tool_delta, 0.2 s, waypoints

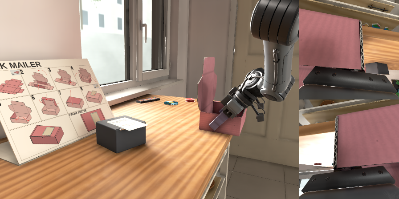R 337 263 1036, -57 76 32, -44 4 -90, 14. L 242 265 836, -60 76 25, -44 -6 -89, 15. Base. Camera 1034, 0 20 98, 100 0 0

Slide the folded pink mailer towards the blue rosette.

R455500540502498499496 L451501540498497501494 B500500501
